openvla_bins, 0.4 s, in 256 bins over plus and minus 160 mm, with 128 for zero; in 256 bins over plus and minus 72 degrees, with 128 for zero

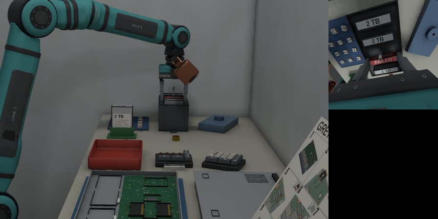R 34 -43 2013, -3 98 21, 100 2 2, 73. Camera 501, 2 -98 -21

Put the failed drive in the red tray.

130 76 117 128 128 128 147
